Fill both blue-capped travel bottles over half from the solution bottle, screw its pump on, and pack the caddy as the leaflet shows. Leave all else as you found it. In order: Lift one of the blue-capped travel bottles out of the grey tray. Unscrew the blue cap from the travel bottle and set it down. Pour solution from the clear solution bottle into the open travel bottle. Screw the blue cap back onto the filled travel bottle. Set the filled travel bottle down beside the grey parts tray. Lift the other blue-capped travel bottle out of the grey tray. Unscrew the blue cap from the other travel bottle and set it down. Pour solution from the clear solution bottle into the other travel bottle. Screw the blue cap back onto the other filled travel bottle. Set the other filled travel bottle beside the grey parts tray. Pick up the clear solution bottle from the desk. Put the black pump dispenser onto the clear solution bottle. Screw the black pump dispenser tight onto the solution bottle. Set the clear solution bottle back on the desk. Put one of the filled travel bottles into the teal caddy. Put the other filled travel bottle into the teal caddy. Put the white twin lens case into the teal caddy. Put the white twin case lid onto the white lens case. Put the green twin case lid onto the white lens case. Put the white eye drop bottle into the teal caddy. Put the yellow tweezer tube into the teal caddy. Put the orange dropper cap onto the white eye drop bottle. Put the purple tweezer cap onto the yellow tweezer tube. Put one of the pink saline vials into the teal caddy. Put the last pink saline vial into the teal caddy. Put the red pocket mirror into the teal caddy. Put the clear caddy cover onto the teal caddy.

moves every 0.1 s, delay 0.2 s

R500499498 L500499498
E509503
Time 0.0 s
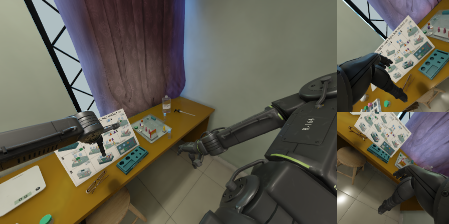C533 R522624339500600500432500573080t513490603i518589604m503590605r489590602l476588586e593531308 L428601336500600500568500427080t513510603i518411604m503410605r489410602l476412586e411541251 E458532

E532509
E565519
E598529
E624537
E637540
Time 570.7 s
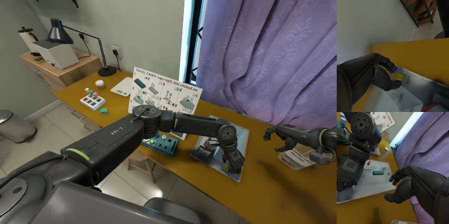C549 R596603300500600500475500597031t512518604i520561605m506561605r492534555l482532550e628555207 L567643293513599508451500587027t512480604i520440606m505441606r492466556l482468550e481585310 E514549

hold
Lt500496500i500505500m500505500
Lt500495500i500506500m500506500
Li500507499m500506499
Lt500496500i500507499m500506499
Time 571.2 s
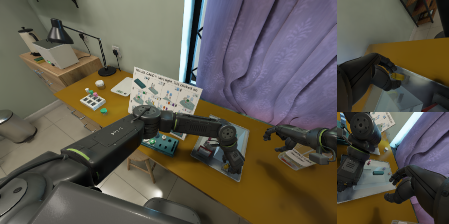C549 R596604300500600500475500597031t512518604i520561605m506561605r492534555l482532550e628555207 L568643293513599508451499587025t513479604i520442606m505442606r492466556l482468550e481585310 E514549

Lt500497500i500506500m500505500
Lt500496500i500504500m500504500
Lt500499500i499500500m500499500
Lt501494498i499502499m500501499r500500499
Lt501489496i499504498m500504498r500500497l501499498
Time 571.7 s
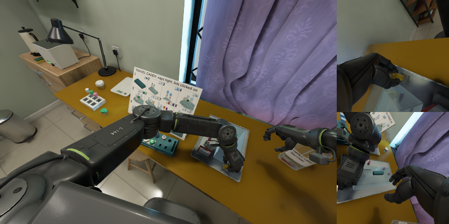C549 R596604300500600500475500597031t512518604i520561605m506561605r492534555l482532550e628555207 L568643293513599508451499587011t513474605i520451606m505450605r492466556l482468550e481585310 E514549

Lt501487496i499507498m500506498
Lt501489496i499507497l501499498
Lt501489497i499508498m499506498r500500498l501500498
Lr500500498l500500498
Lr500500498l500500498
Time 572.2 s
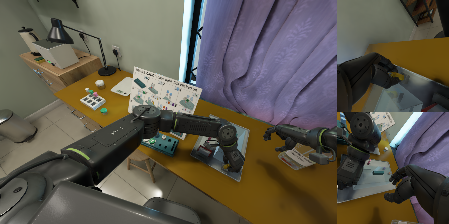C549 R596604300500600500475500597031t512518604i520561605m506561605r492534555l482532550e628555207 L568643293513599508451499587009t513472604i520450605m506450605r492466553l482467548e481585310 E514549

hold
Lt501488496r500500498l500500498
hold
hold
L499497500i498507497r500499498l500499499
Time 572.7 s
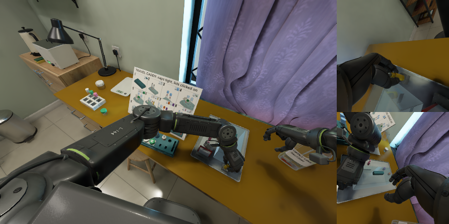C549 R596604300500600500475500597031t512518604i520561605m506561605r492534555l482532550e628555207 L568643293513599508451499587008t513472604i520451606m505451605r492466550l482467545e481585310 E514549

R499499499500501499500 L499485500
L495472500
L479466499500501500500
L459469499500503500500e462485520
L441475499499505500500e448487521
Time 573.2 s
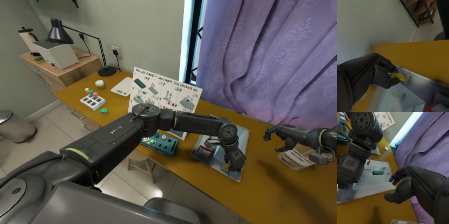C549 R596604299500600500476500597031t512518604i520561605m506561605r492534555l482532550e628555207 L567639293513599508451499587008t512472604i520451605m505451605r492465548l482466543e480583311 E514549

L430481500499506500500r500499499l500499499e438488518
L427484504499506500500
R499499500 L427486510499506501500
L432487522499506501500
L437487535499506501500e445488499
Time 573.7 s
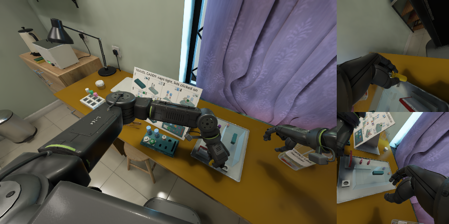C549 R596604299500600500476500597031t512518604i520561605m506561605r492534555l482532550e628555207 L544628293515599507457500590008t512472604i520451605m505451605r492465547l482465543e457577319 E514549

L444488546500506501500e453486497
R499499499 L448488552500506501500e463477498
L452489553500505501500e473468500
L455490551500505501500e478465500
L464494542500504501500e486469500
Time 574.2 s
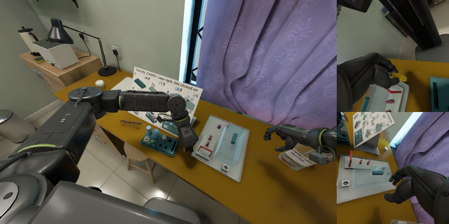C549 R596603300500600500476500597031t512518604i520561605m506561605r492534555l482532550e629555207 L517623308515599506465500594008t512472604i520451605m505451605r492464547l482465542e433571319 E514549

L473498531e493479500
L484501517e499487501
Le501494501
hold
L499499500
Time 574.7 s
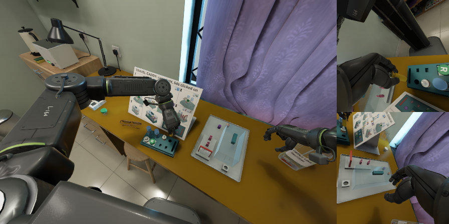C549 R596603299500600500476500597031t512518604i520561605m506561605r492534555l482532550e629555207 L503620325515599505470500595008t512472604i520451605m505451605r492464547l482465542e426559319 E514549

hold
hold
hold
hold
L500501499
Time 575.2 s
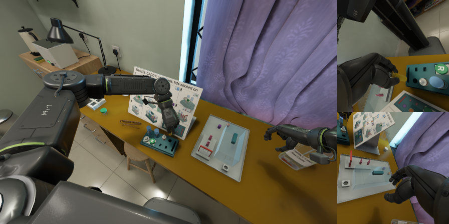C549 R596603300500600500476500597031t512518604i520561605m506561605r492534555l482532550e629554207 L502620326514599505470500595008t512472604i520451605m505451605r492464547l482465542e426558319 E514549

L500507500498501501500e507501502
L500515501496501502500e514503504
L499524501496501502500e513507503
L499530500e511513502
L499531499e508514501
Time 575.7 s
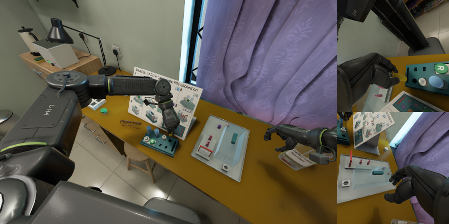C549 R596603300500600500476500597031t512518604i520561605m506561605r492534555l482532550e629555207 L503623326513599503471501596008t512472604i520451605m505451605r492464547l482465542e428559320 E514549

L499528499
L499519499t500489497r499499500
hold
hold
hold
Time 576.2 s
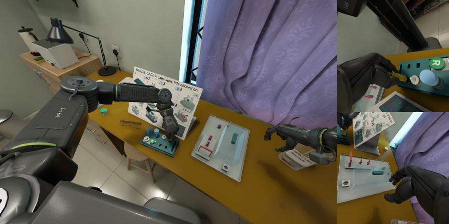C549 R596603299500600500476500597031t512518604i520561605m506561605r492534555l482532550e629555207 L503635326512599500471503596008t512472604i520451605m505451605r492464547l482465542e432564320 E514549

hold
Lt502488496l501501501
hold
hold
Ll501501501
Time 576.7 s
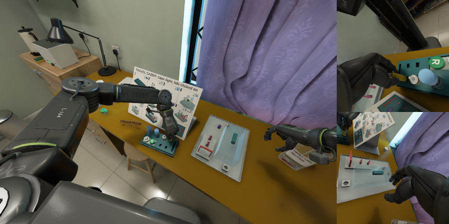C549 R596603299500600500476500597031t512518604i520561605m506561605r492534555l482532550e629555207 L503636326512599501471503596009t511473604i520451605m505451605r491464547l482465543e432564320 E514549

hold
Lt501489496l501501501
hold
hold
hold
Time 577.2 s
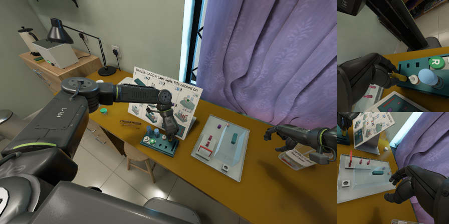C549 R596603299500600500476500597031t512518604i520561605m506561605r492534555l482532550e628555207 L503636326512599501471503596008t512472604i520451605m505451605r491464547l483467544e432564320 E514549

hold
hold
hold
hold
L499500498
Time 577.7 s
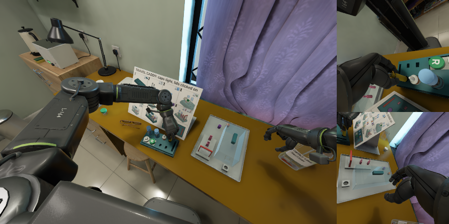C549 R596603299500600500476500597031t512518604i520561605m506561605r492534555l482532550e628555207 L503636326512599501471503596008t512472604i520451605m505451605r491464547l483467544e432564320 E514549

L499501498501499499500
L498503498
L498505499
L499506499
L500506499
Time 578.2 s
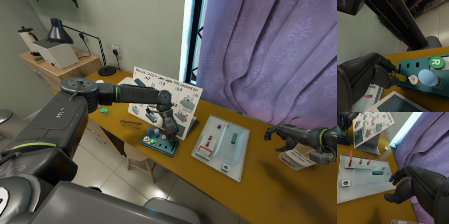C549 R596603299500600500476500597031t512518604i520561605m506561605r492534555l482532550e628555207 L502636326513599501470502595008t512472604i520451605m505451605r491464547l483467544e431565320 E514549

L500506499
L499506499
L499507499
L499507499
L499507500
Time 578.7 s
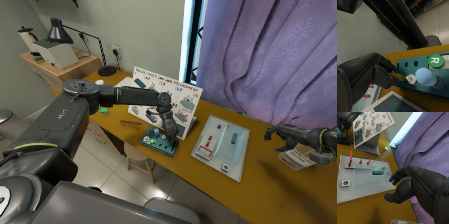C549 R596603299500600500476500597031t512518604i520561605m506561605r492534555l482532550e628555207 L503639326513599501470502595008t512472604i520451605m505451605r491464547l483467544e432566320 E514549

L499506500
L499506499
L499505499
hold
hold
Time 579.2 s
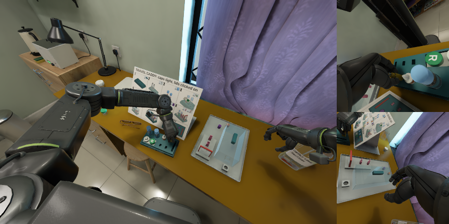C549 R596603299500600500476500597031t512518604i520561605m506561605r492534555l482532550e628555207 L503642326513599502470502595008t512472604i520451605m505451605r491464547l483467544e432569319 E514549

hold
hold
hold
hold
hold
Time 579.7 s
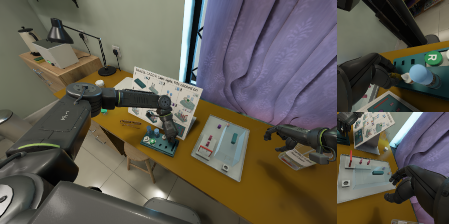C549 R596603300500600500476500597031t512518604i520561605m506561605r492534555l482532550e629555207 L502643326513599502470502595008t511473604i519451605m505451605r491464547l483467544e432569320 E514549

hold
hold
hold
hold
hold
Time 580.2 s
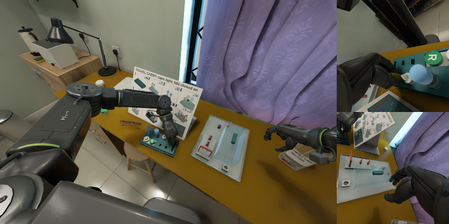C549 R596603300500600500476500597031t512518604i520561605m506561605r492534555l482532550e629555207 L503643326513599502470502595008t511473604i519451605m505451605r491464547l483467544e432569320 E514549

hold
hold
hold
hold
hold
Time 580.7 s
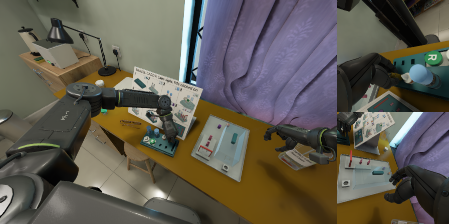C549 R596603300500600500476500597031t512518604i520561605m506561605r492534555l482532550e629555207 L503643326513599502470502595008t511473604i519451605m505451605r491464547l483467544e432569320 E514549

hold
hold
hold
hold
hold
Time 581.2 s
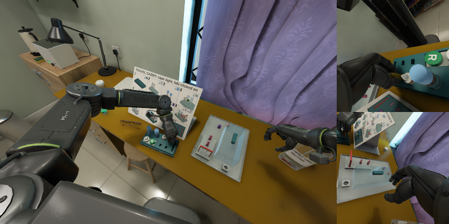C549 R596603300500600500476500597031t512518604i520561605m506561605r492534555l482532550e629555207 L503643326513599502470502595008t511473604i519451605m505451605r491464547l483467544e432569320 E514549

hold
hold
hold
hold
hold
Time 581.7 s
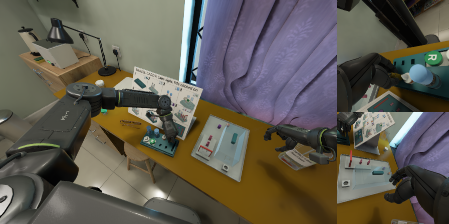C549 R596603300500600500476500597031t512518604i520561605m506561605r492534555l482532550e629555207 L503643326513599502470502595008t511473604i519451605m505451605r491464547l483467544e432569320 E514549

hold
hold
hold
hold
hold
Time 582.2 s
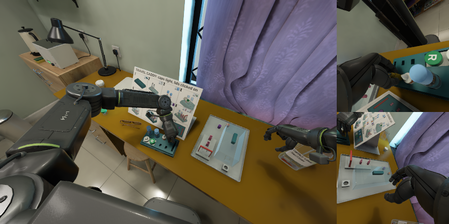C549 R596603300500600500476500597031t512518604i520561605m506561605r492534555l482532550e629555207 L503643326513599502470502595008t511473604i519451605m505451605r491464547l483467544e432569320 E514549

hold
hold
R498506511500497500500t500501500m500499500 Lt501493498i499504499m500503499l500501501
R497513523500494500500t501507499i499497500m499496499r500500499l500501499 Lt500499500i500501500m500501500l500500501
R495521538500491500500t500503500i499499500m500498499r500501500l500501500 Lt500501500i500499500m500499500l500499500
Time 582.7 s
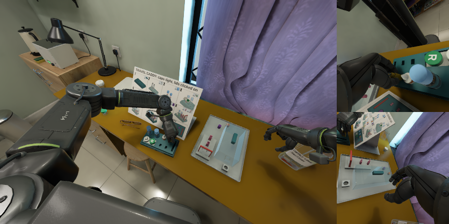C549 R596603300500600500476500597031t512518604i520561605m506561605r492534555l482532550e629555207 L503643326513599502470502595008t511473604i519451605m505451605r491464547l483467544e432569320 E514549

R494526547500488500500t500499500i500499500m500501500r500500501 Lt500501500i500498500m500498500l500499500
R494530554500487500500r500500501l500500501 Lt500502500i500498500m500497500
R493532557501486499500 Lt500502500i500497500m500497500
R493532558501486499500e488509565 Lt500503500i500497500m500497500
R493532559502486499500 L499497499t501501500i500496500m500496500r500500502l501501502
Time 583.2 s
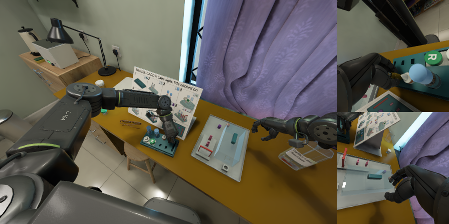C549 R595612316500600499462501593027t513519604i520560605m505560605r492534556l482533550e629556226 L502643326513599502470502595013t511475604i520449605m505449605r491464547l482466544e432569319 E514549

R494532559502486500500 L499485499r500502505l501502502
R493533558501486500500 L498471499500499500500t501500500r500501503l500501504e493483501
R493534553501487500500 L496457500500493501500r500502504l500500503e486475500
R494534545501488499500 L491452501500486501500m501499500r500501504e476473496
R496533528502492499500 L480459503499474501500l501500501e462476489
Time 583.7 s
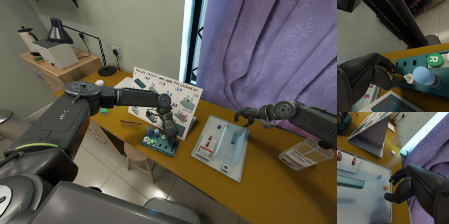C549 R592627342500600499443501582029t513518604i520560605m505560605r492534556l482533550e621563254 L502639325513599502470502595020t512477604i520445605m505444605r491465551l482468547e431567319 E514549

R497529513 L470470504498465501500l501500501
R498520503 L464479506498459502500
L462482506498457502500
Re497504502 L462483507498457502500r500500501l500499501e451487467
L462483507497457501500e456488465
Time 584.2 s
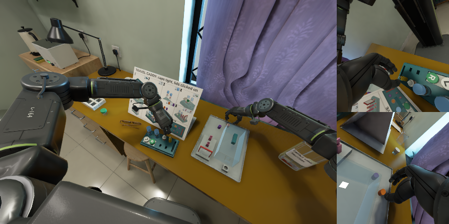C549 R591641354500600500434500575029t513518604i520560605m505560605r492534556l482533550e610574267 L493623327509599505435502576020t512477604i520444605m506444605r491466555l482468549e414556313 E514549

L463482507497457501500e458489462
L463482507497457501500e461492460
L463482507497457501500e466495460
L463483507497457500500
L463483507497457500500
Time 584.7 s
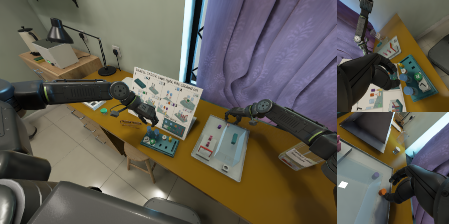C549 R591642354500600500434500575029t513518604i520560605m505560605r492534556l482533550e610574268 L476615331503600506402501519020t512477604i520444605m506444605r491466556l482467550e393551297 E514549

L463483508497457500500
L464483508497459500500
L466484507498461500500
L471486506498467500500
L478489504499475500500
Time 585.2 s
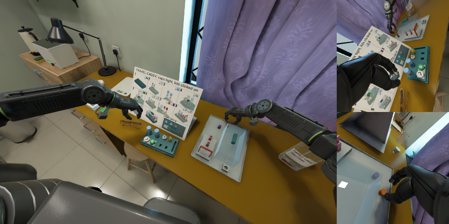C549 R591642354500600500434500575029t513518604i520560605m505560605r492534556l482533550e610574268 L460608335500600502411501455020t512477604i520444605m506444605r491466556l482467550e381553279 E514549

L487494502499485500500
hold
hold
hold
hold
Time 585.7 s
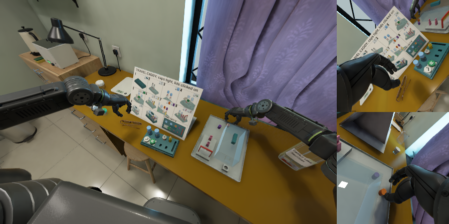C549 R591642354500600500434500575029t513518604i520560605m505560605r492534556l482533550e610574268 L451604337500600500432500427020t512477604i520444605m506444605r491466556l482467550e378555271 E514549

hold
hold
R501499498 L501499498
R502499498
hold
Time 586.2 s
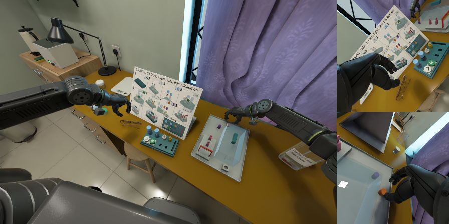C549 R591642354500600500434500575029t513518604i520560605m505560605r492534556l482533550e610574268 L451604337500600500432500427020t512477604i520444605m506444605r491466556l482467550e378555271 E514549

hold
hold
hold
hold
hold
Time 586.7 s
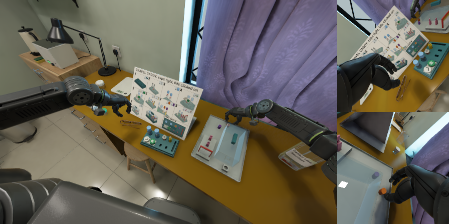C549 R591642354500600500434500575029t513518604i520560605m505560605r492534556l482533550e610574268 L451604336500600500432500427020t512477604i520444605m506444605r491466556l482467550e378555271 E514549

R500501499
R500510499
R500520499
R500526499
R500524499500500500500
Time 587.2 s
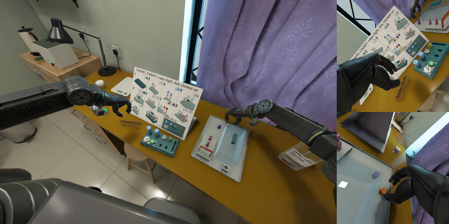C549 R591643354500600500434500575029t513518604i520560605m505560605r492534556l482533550e610575268 L451604336500600500432500427020t512477604i520444605m506444605r491466556l482467550e378555271 E514549

R500516499
R500507499500500500500
hold
hold
hold
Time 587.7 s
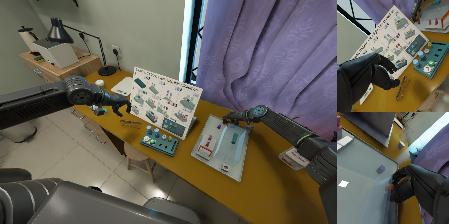C549 R591652354500600500434500575029t513518604i520560605m505560605r492534556l482533550e606580269 L451604336500600500432500427020t512477604i520444605m506444605r491466556l482467550e378555271 E514549

Rt500501500i500499500m500498500
Rt500504500i500496500m500495500
Ri500496500m500495500
Rt500504500i500495500m500495500
Rt500503500i500495500m500495500
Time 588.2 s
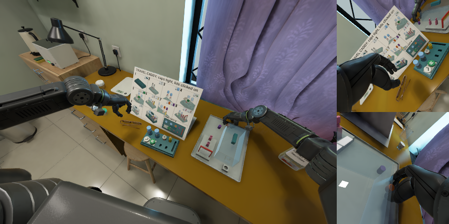C549 R591652354500600500434500575026t513520604i520558605m505558605r492534556l482533550e606580269 L451604336500600500432500427020t512477604i520444605m506444605r491466556l482467550e378555271 E514549

Rt500503500i500495500m500495500
Rt500503500i500495500m500495500
Rt500504500i500495500m500496500
Rt500502499i499499499m500499499
Rt501511497i499496498m499496497r500500498l500500498
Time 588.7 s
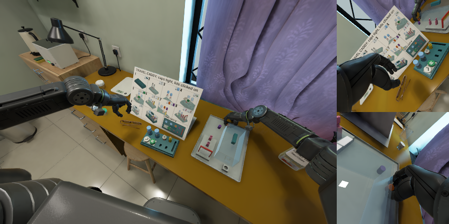C549 R591652354500600500434500575014t513524604i520551605m505551606r492534556l482533550e606580269 L451604336500600500432500427020t512477604i520444605m506444605r491466556l482467550e378555271 E514549

Rt502519493i498492497m499492496
Rt502521492i498490496m499491495r500500497l501500498
Ri498489496m500490496l501501498
Rr500500498
Rr500500498l500500498
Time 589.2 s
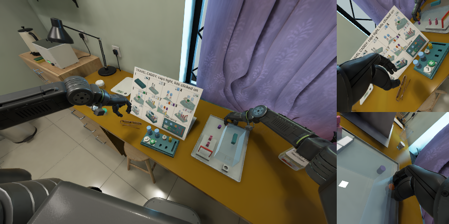C549 R591652354500600500434500575010t513527603i520550605m504549605r492534554l482533548e606580269 L451604336500600500432500427020t512477604i520444605m506444605r491466556l482467550e378555271 E514549

Rr500500498l500500498
hold
Rr500500498l500500498
hold
hold
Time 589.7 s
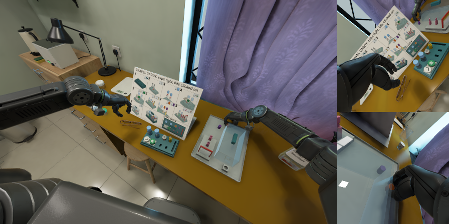C549 R591652354500600500434500575009t513527604i520550605m505549605r492534551l482534545e606580269 L451604336500600500432500427020t512477604i520444605m506444605r491466556l482467550e378555271 E514549

Rm499489495r500501498l500501499
hold
hold
hold
R500485499t501519493m500490495r499501499l500501499e505489500 L501499499
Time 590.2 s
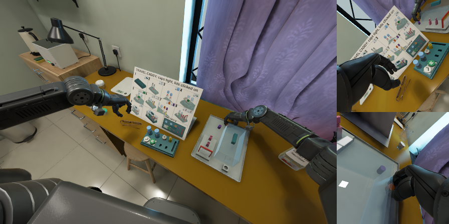C549 R591652354500600500434500575009t513527604i520550605m505549605r492534548l482535544e606580269 L451604336500600500432500427020t512477604i520444605m506444605r491466556l482467550e378555271 E514549

R500469499 L501498499
R500449498500501500500
R497439496500503500500
R484439489500505500500
R468448481500508501500e520462484
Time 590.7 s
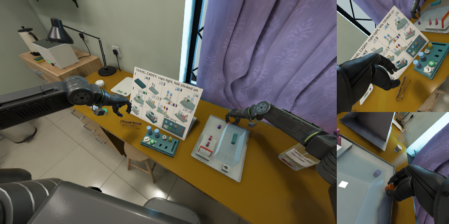C549 R591643354500600500434500575009t513527604i520550605m505549605r491535547l482536543e610575268 L451604336500600500432500427020t512477604i520444605m506444605r491466556l482467550e378555271 E514549

R452467471499510501500e516467485
R441484465499512501500e510476489
R435495462499512501500e505485494
R433498462500512501500 L500499499
R433500462500512501500
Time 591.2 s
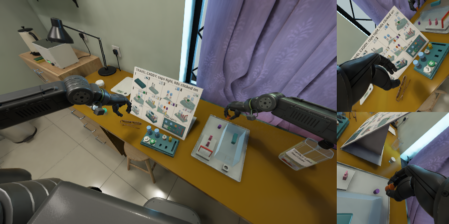C549 R577623346501600500444501583009t512527604i520550605m505549605r491535547l482536543e618560261 L451603337500600500431500427020t512477604i520444605m506444605r491466556l482467550e378555271 E514549

R433499463500512501500
R432499468500512501500
R431499474500513501500
R428499484500513501500e460517543
R426499494500513501500e450515548
